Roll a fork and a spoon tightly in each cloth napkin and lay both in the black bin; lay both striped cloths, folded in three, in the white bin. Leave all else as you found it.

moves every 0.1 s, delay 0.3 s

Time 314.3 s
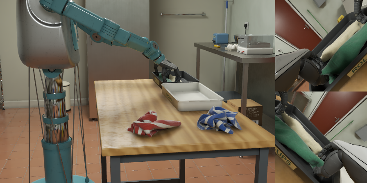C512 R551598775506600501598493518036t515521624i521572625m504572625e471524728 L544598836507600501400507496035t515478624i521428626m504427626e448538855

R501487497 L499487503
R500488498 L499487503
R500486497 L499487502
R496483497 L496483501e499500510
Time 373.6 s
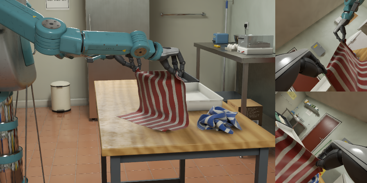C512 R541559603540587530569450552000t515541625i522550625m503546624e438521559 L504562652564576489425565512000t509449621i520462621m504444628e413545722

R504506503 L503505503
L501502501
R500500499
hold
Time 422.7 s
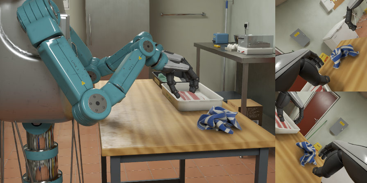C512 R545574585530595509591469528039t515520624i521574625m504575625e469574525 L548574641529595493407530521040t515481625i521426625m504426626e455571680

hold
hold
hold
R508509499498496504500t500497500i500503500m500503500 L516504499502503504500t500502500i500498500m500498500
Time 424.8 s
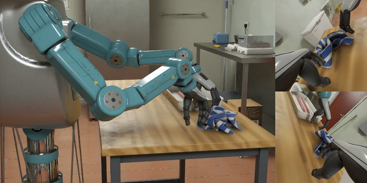C512 R554598586497600498580504559050t515514624i521579625m504579625e481568530 L572598635496600502412496548049t515485625i521421625m504421626e484548665

R502507506 L501508497
R503507506 L501508497
R502508506e503498501 L501507497
R502507505e504496498 L501507497
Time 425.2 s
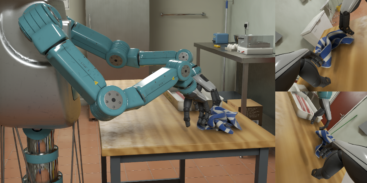C512 R555600587497600498580504559050t515514624i521579625m504579625e481568532 L572600634496600502412496548049t515485625i521421625m504421626e484547663

R502507504e504497498 L501507497
R502506504 L501506497
R502505503 L501505498
R501503503 L501503499
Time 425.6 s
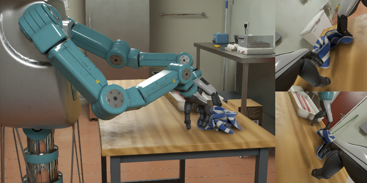C512 R556603590497600498580504559050t515514624i521579625m504579625e483567532 L572603633496600502412496548049t515485625i521421625m504421626e485547661

R501503502
L500503500m500499500
hold
Ri500501501 Li500499500m500498500
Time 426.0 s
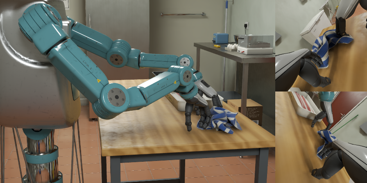C512 R556605591498600498580503559050t515514624i521579625m504579625e483567533 L573605632497600502412496548049t515485625i521421625m504422625e485546660

L500502500
R499502499 L500502501500499500500m500498500
R497503498500501501500m500501500 L497502504500496500500i500498500
R496503496500503501500m500501500 L494502509500493501500
R495503495499504501500i501501500 L492502512500492501500
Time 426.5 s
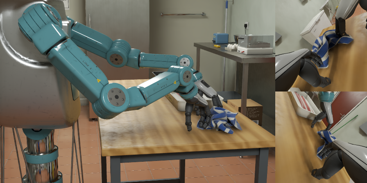C512 R556605591498600498580503559050t515514624i521578626m504579625e483567533 L573605632497600501412497547049t515486625i521422625m504421625e485546660

R494503495499504501500 L492502511500491501500
R494503495499504501500 L492502511501491501500
R494503495499504501500i500498499 L491502511501491500500i500501501
R493503495499504501500m500499500 L489502508500492500500
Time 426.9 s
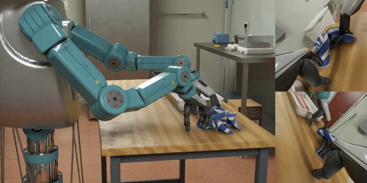C512 R555605590498600499583503556052t515514624i522581626m504580625e481569532 L570605636497600501407497537051t515486625i521419625m504420625e481552665

R492502496500505501500i499497500 L486502505500492501500m500501501
R491502496500505501500 L484502502500492501500i500502500
R491502495499505501500 L483503502501492501500i500503500m500501500
R491502495499505501500 L482503502501492501500
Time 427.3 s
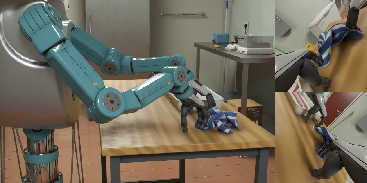C512 R552605588498600499586503551051t515514624i521580625m504580625e479570531 L566605639497600500403497526051t515486625i521419626m504420625e476558669

R491502496500505501500 L482502502500493501500
R491502496500505501500 L483502502500493501500i500502499
R492502496499505501500 L484502502500493501500e490508506
R493502496499504500500 L486502501500493501500e492505507
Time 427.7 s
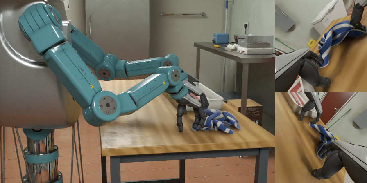C512 R549605587497600499590503544050t515514624i521579625m504579625e476573530 L559605640498600500401497515050t515486625i521420626m504421625e471564672

R493502497500503500500 L488502501500494501500e493503507
R494502497500503501500 L490502501500495501500e495502507
R496502498 L492502501500497501500i499501500e497501507
R497502499499501501500 L495502501500498501500e498500504
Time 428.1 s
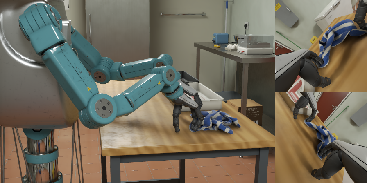C512 R546605586498600499592502539050t515514624i521579625m504579625e473574529 L554605640497600500400497506050t515486625i521422625m504421625e467566675

hold
Ri501500499 Li500499500
hold
Ri501500500
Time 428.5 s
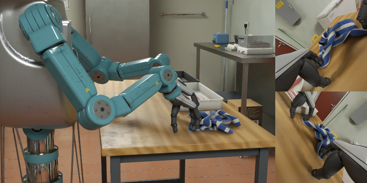C512 R544605585497600499593503537050t515514624i521579625m504579625e472574529 L552605641497600500400497502049t515486625i520422625m504421625e466566677

hold
R497502499500502501500 L495502500500499501500
R493502497500504501500m500500501 L488502501500497501500i501500501
R489502495500505501500i499500500 L482502502500495501500
R489502495500505500500 L481502503500495501500
R489502495500505501500 L481502503500495501500
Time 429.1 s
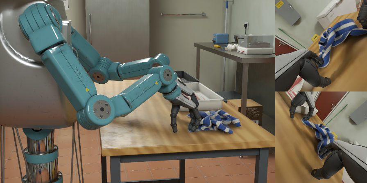C512 R544605585497600499593503536050t515514624i522579625m504579625e471575529 L550605641497600500400497501050t515486625i521421625m504420625e464568677

R489502495499506501500 L481502502501494501500
R489502495499506501500 L481502502501494501500i500502499
R488502496500505501500 L481502502500495501500
R488502495500505501500 L481502503500495501500
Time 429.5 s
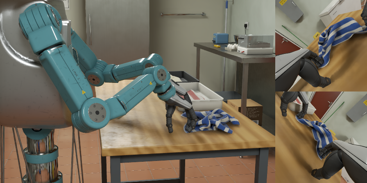C512 R540604583497600499596503529051t515514624i521579625m504580626e467577528 L543605642497600499400497494051t515486625i522420626m504421625e459571679

R489502495500506501500m500500499 L481502503500495501500
R489502495500505501500 L482502502500495501500
R488502496500504501500 L483501502500496501500i499501500
R488502496499504501500 L482501502500497501500
